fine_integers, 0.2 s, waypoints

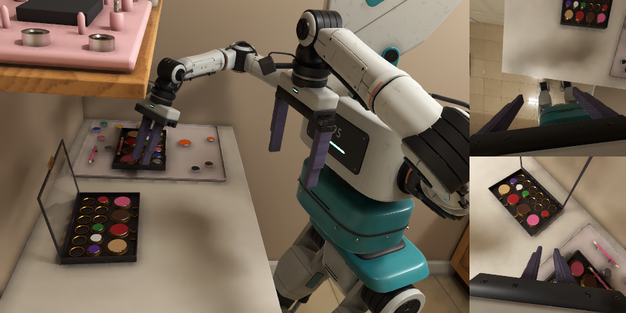R 495 -365 86, 36 16 -92, 43 -90 1, 30. L 291 64 293, 0 0 -100, 0 -100 0, 128. Base. Camera 713 643 683, -40 -78 -49, -91 40 11
49533,-36545,8573,-29242,-6649,-6025,3000,29068,6390,29332,31402,8,-11,12800,0,0,0

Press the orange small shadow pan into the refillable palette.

44839,-39799,8977,-29293,-6514,-5903,2972,29051,6381,29309,31411,8,14,12800,2,-7,-1
